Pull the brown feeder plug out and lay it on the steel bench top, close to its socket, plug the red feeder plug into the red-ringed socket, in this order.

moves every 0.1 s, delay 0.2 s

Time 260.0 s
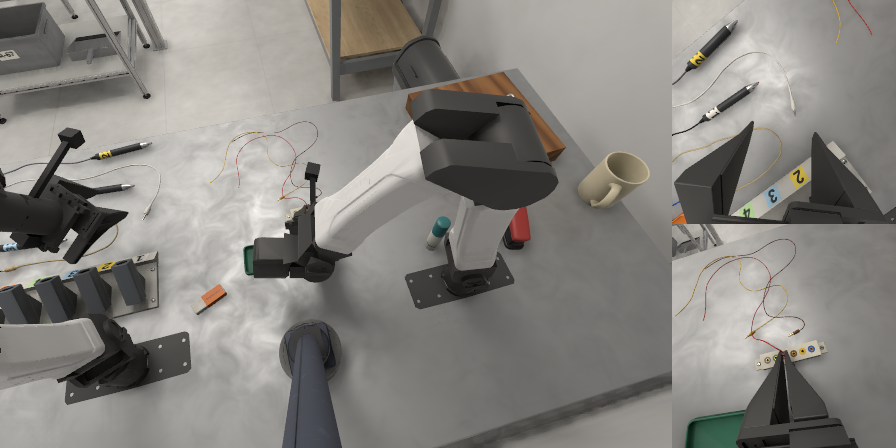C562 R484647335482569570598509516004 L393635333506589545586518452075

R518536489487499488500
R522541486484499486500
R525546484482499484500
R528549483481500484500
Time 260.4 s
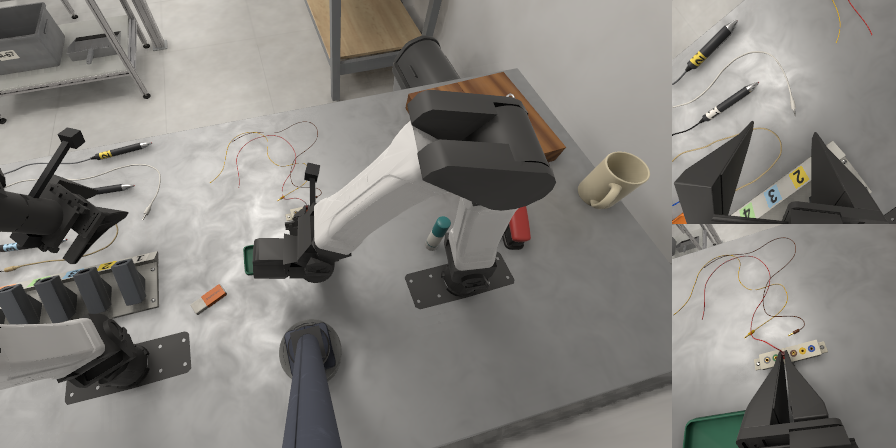C562 R484648334482570569598509517004 L393635333506589545586518452075

R528547484481500484500
R526545485482499484500
R520533488487499488500
R513519493493499493500
R507507498497500496500
R503498502501500499500
R501497501501500500500
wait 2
R500497500501499501510
R500497500501500501508
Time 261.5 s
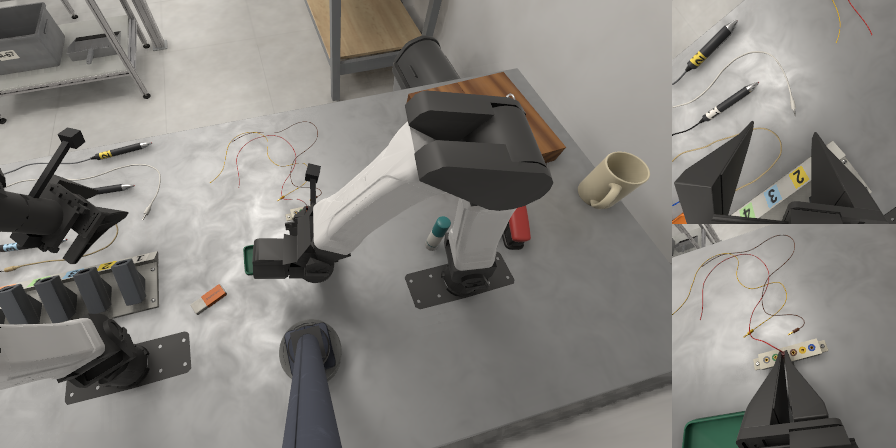C562 R484648335482569570598509515004 L393635333506589545586518452075

hold
R500498500
hold
R500496501
R500494503
R498493503
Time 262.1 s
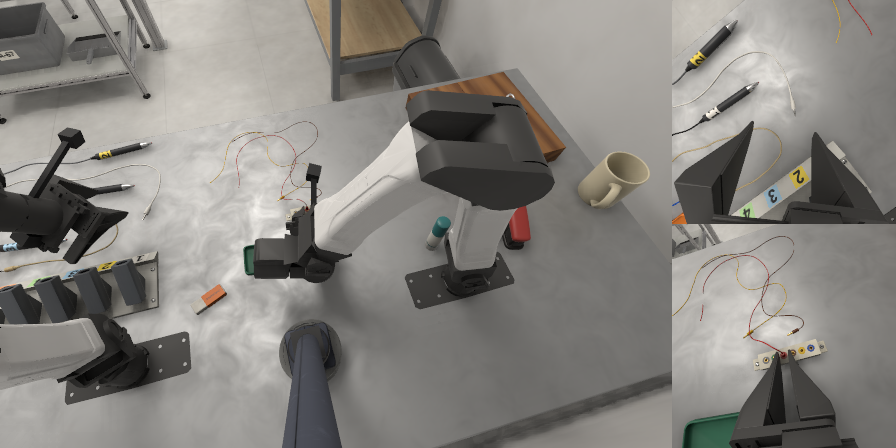C562 R485648335482569570598510515012 L393635333506589545586518452075

R498494503501500501500
R498496503
hold
hold
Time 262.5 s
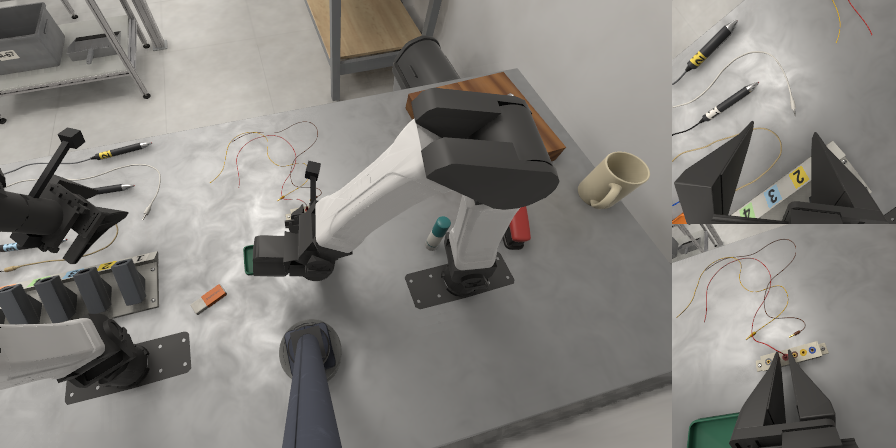C562 R484647336482568571598510516012 L393635333506589545586518452075

hold
R498497500500500501497
hold
R499497501501500501497
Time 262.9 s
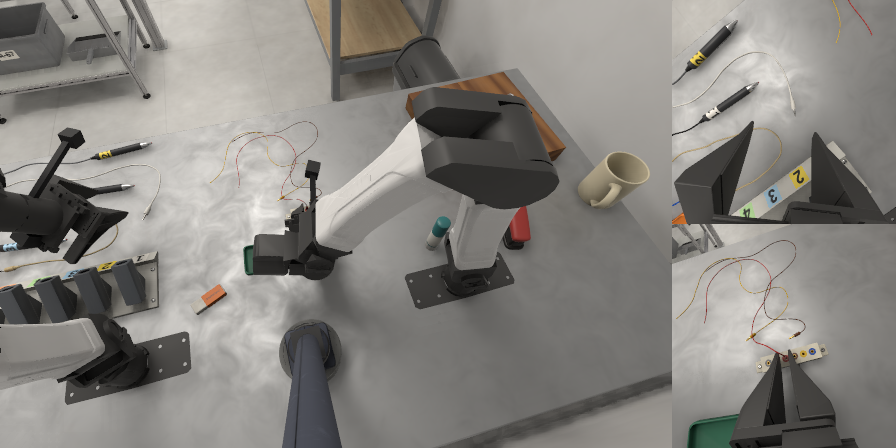C562 R484646336482568571598510516012 L393635333506589545586518452075

hold
hold
hold
hold
hold
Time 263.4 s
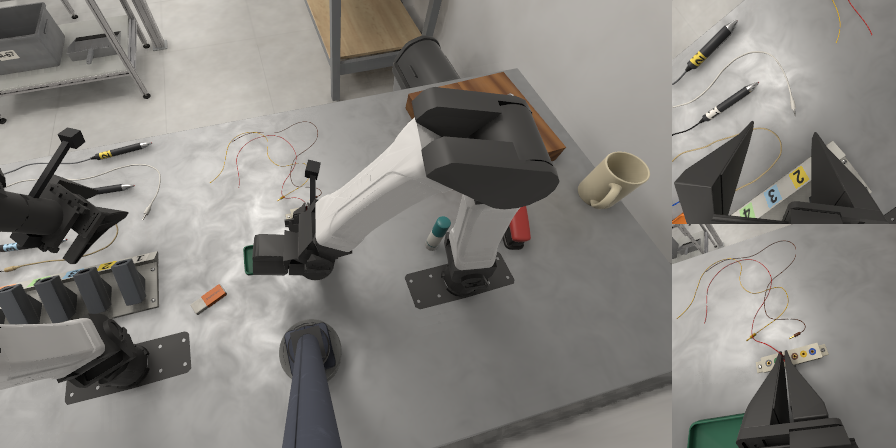C562 R484646336482568571598510516004 L393635333506589545586518452075

R503507497497499497500
R508517493493498493500
R513526491490499490500
R517533488487499488500
R521539486485499486500
R525544484483498484500
R526545484483499483500
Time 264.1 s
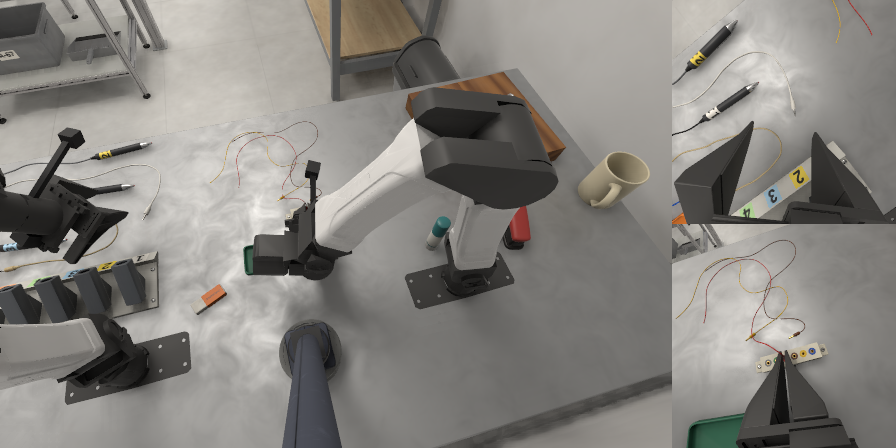C562 R484648335481570569598510517004 L393635333506589545586518452075

R525543485483499484500
R518531490488499488500
R509519493493499493500
R505508497497499496500
R501500501500500499500
R499500499500499500500
R499500498
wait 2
R499498499500499501500
R498495499
R497494500501500501500
R496493500501500503500
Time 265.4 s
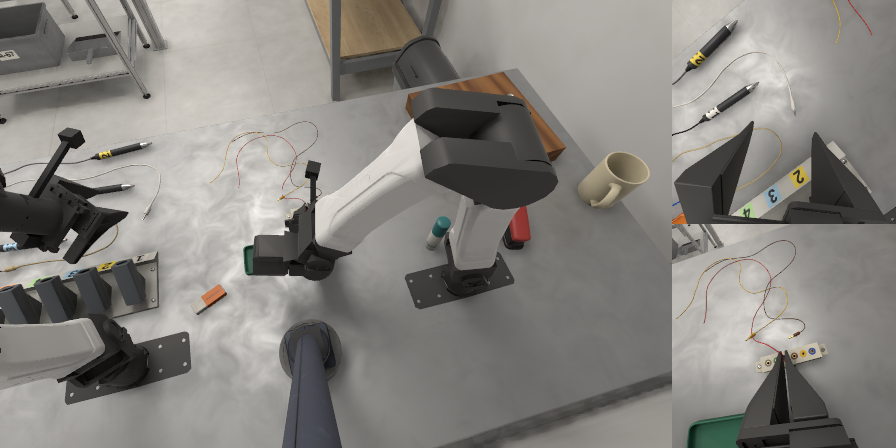C562 R484646336482568571598510516004 L393635333506589545586518452075

R496492500
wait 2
R498498499501499500500
R501502498500499499512
R501502498
R501502499500500499500
hold
R501499498
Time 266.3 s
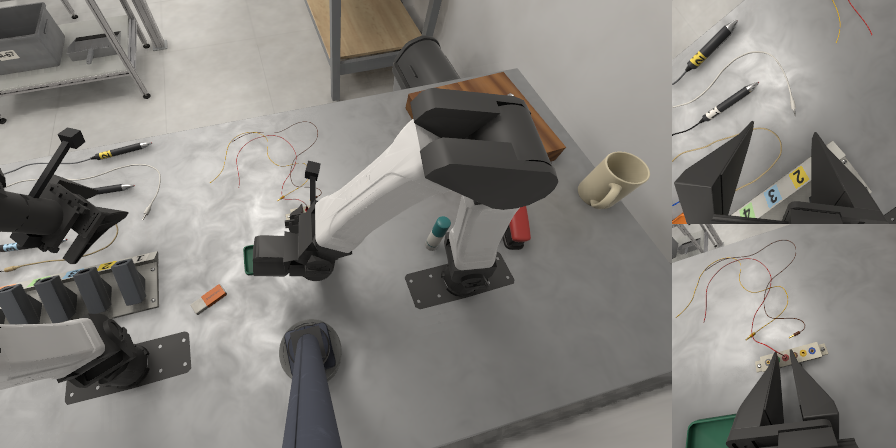C562 R484647335482568571598509516016 L393635333506589545586518452075

R501490492500499500500
R504479488500500501500
R514470491497501501500
R526468499494501499514
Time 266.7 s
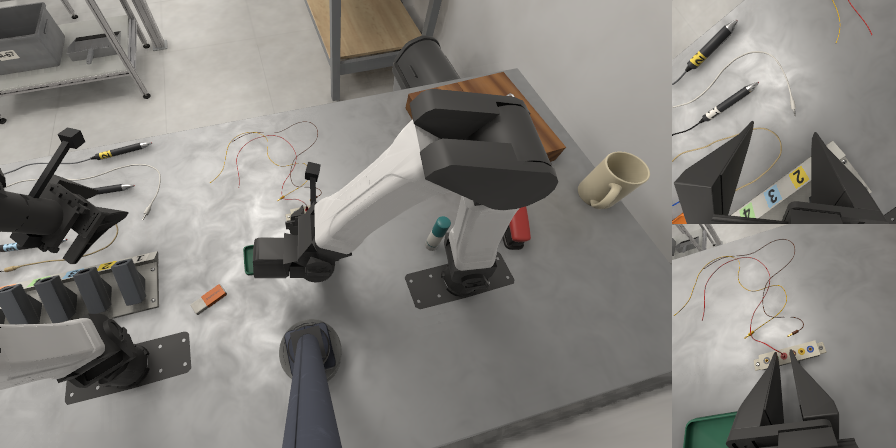C562 R485646334482569571598508516016 L393635333506589545586518452075

R534469507492501498500
R537472512492500497500
R535478513493500496500
R530484511493499496500
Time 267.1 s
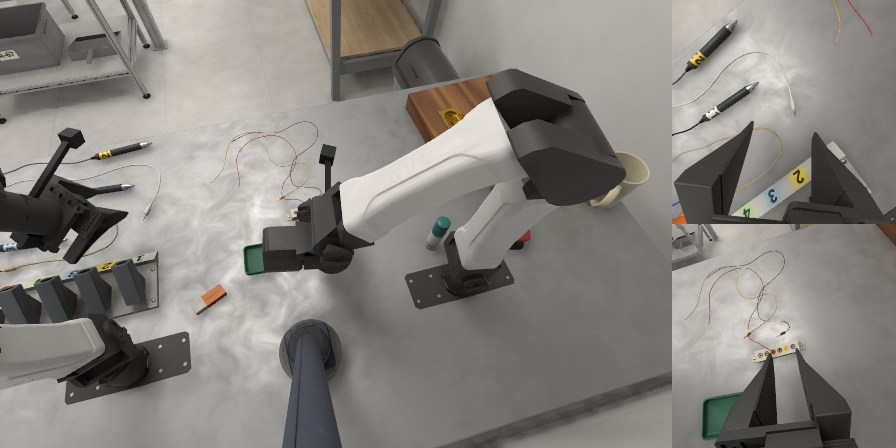C562 R493634333483573566598509515030 L393635333506589545586518452075

R521488508495499498500
R515490506496500499500
R509494503
hold
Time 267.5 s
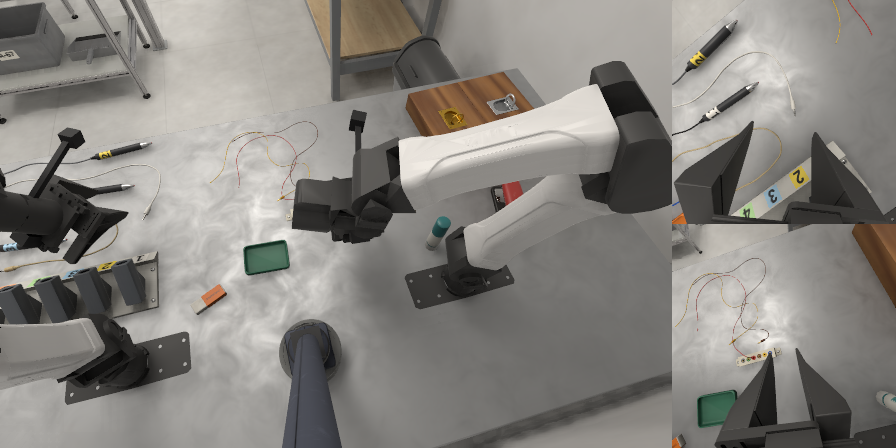C562 R504626337484579560599508515030 L393635333506589545586518452075

hold
hold
hold
hold
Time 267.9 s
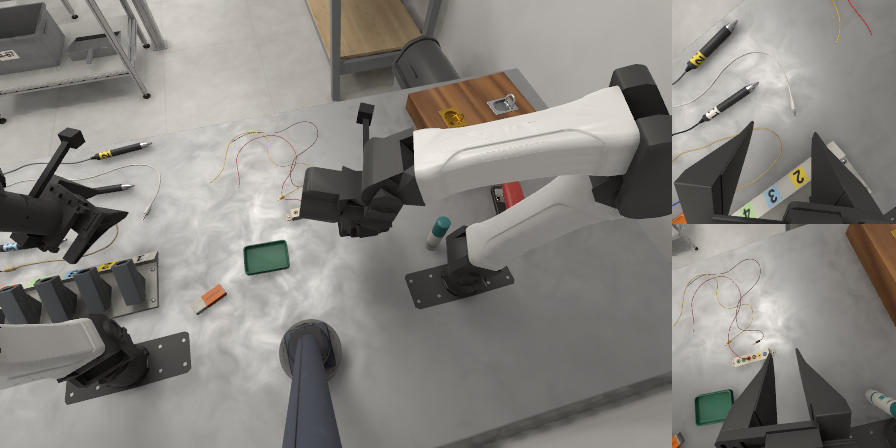C562 R506625338486580558599507514030 L393635333506589545586518452075

hold
hold
hold
hold
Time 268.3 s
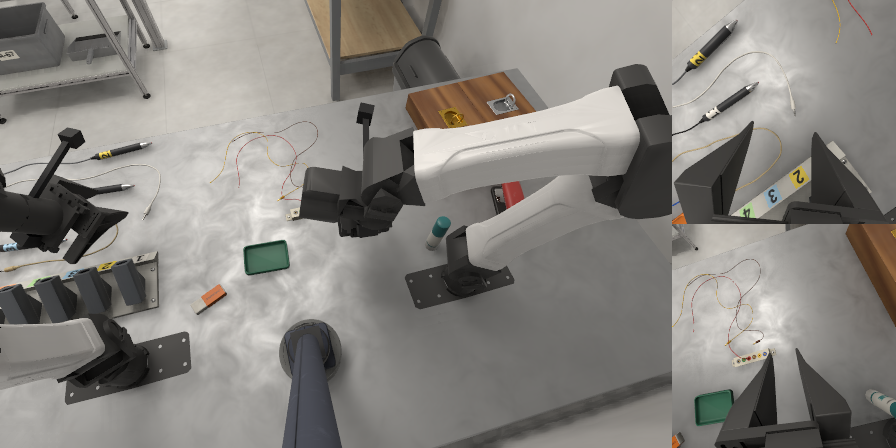C562 R506625338486580558599507514030 L393635333506589545586518452075

hold
hold
hold
hold
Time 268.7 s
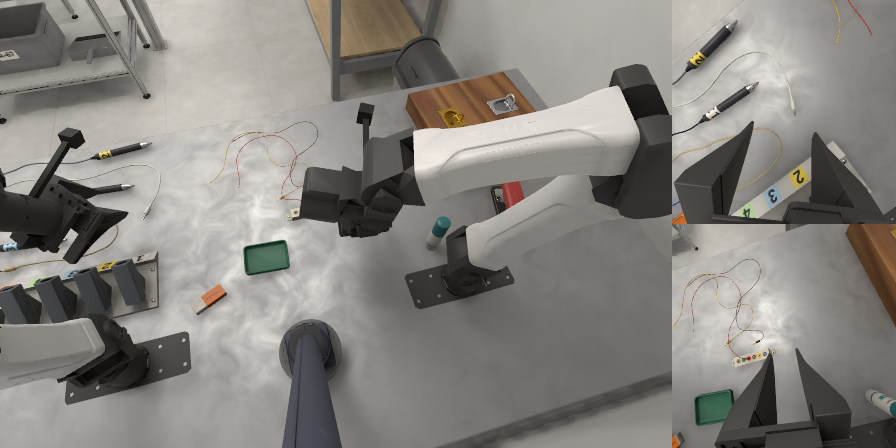C562 R506625338486580558599507514030 L393635333506589545586518452075

done
